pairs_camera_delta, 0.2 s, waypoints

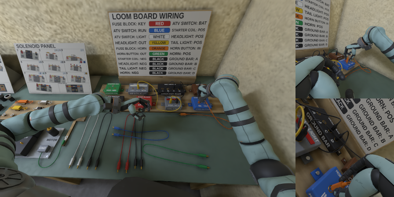R 278 4 625, 12 65 75, -11 -74 67, 4, tips 12 27 104, 14 52 106, 5 36 58. L 0 64 478, 76 65 2, -56 67 -50, 12, tips 14 -22 91, 15 -56 91, 5 -37 62. Base. Head 14 43. Camera 545, -2 -67 -74

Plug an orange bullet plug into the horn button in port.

R: position x=+2 y=+0 z=-1 rotation rx=+0.0 ry=-1.6 rz=+1.4 grip=+5 thumb thumb_x=+1 thumb_y=-3 thumb_z=+1 index index_x=-2 index_y=+4 index_z=-1 middle middle_x=+0 middle_y=+0 middle_z=+6 | L: position x=+0 y=+0 z=+0 grip=+1 thumb thumb_x=+0 thumb_y=+0 thumb_z=+0 index index_x=+0 index_y=+0 index_z=+0 middle middle_x=+0 middle_y=+0 middle_z=+0 | base forward=+0 left=+0 turn_left=+0.0
